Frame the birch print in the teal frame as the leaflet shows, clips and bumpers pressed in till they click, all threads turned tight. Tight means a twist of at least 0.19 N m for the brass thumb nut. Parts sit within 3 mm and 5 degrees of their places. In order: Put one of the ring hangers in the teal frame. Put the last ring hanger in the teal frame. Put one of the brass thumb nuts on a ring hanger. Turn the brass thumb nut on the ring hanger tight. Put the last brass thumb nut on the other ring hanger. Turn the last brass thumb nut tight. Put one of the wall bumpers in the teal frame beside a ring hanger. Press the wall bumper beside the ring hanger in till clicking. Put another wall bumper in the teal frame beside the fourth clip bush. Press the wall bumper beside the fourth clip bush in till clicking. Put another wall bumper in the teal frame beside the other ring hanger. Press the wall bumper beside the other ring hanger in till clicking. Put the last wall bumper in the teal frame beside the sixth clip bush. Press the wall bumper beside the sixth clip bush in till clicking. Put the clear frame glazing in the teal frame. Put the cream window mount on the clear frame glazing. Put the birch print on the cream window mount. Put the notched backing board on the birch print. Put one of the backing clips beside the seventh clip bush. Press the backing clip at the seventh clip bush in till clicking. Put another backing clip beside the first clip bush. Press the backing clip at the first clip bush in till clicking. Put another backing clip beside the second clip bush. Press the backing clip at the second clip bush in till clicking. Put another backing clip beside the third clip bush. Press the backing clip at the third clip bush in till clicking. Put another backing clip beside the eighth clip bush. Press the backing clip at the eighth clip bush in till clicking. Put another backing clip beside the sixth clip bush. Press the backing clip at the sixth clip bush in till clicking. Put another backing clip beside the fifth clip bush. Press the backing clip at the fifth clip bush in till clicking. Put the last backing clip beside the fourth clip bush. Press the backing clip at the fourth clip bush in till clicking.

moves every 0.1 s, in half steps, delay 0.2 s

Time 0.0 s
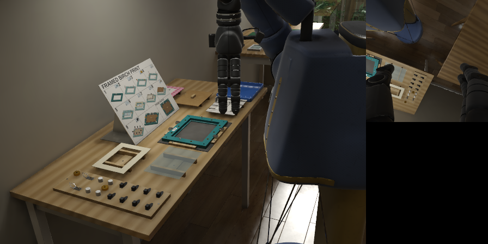C525 R525587480500600499487499401152t500408677i515590678m485590678e531494594

R502498499
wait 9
R503496501
R503490501e498492501
R504480498e498480501
R504470498e497470499
R503462501e496464500
R503454501e498460501
R502448499e504456500
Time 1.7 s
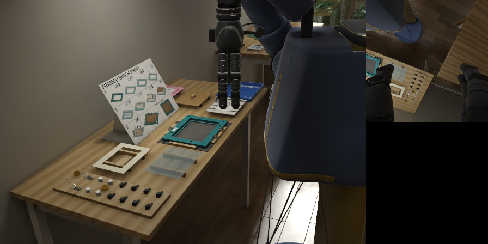C525 R525583480500600499487499401152t500408677i515590678m485590678e531490594

R502448499e506456499
R504452498e503458501
R502458499e498460501
R502458499e498460501
R503460501e496462500
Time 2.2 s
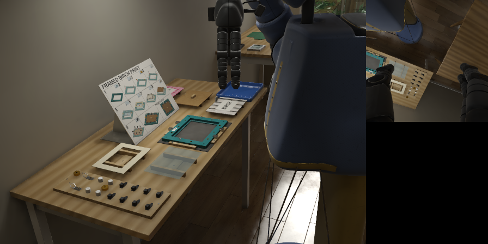C525 R525570480500600499487499401152t500408677i515590678m485590678e532478595

R503458501e498462501
R502460499e498462501
R504460498e497462499
R504462498e496462500
R503460501e498460501
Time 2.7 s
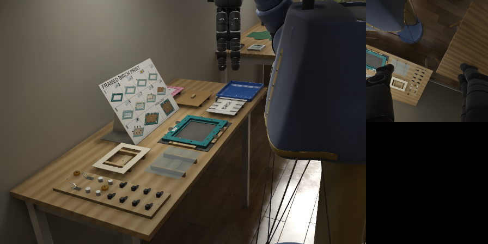C525 R525559480500600499487499401152t500408677i515590678m485590678e532467595

R503460501e498460501
R502456499e498460501
R504456498e498460501
R504456500e498460501
R503458501e498460501
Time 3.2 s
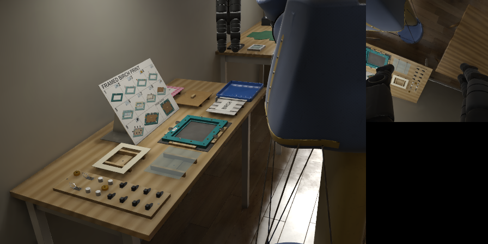C525 R525548480500600499487499401152t500408677i515590678m485590678e532456595

R502458499e498460501
R502458499e497460499
R504458498e497460499
R504458498e498460501
R503458501e498460501
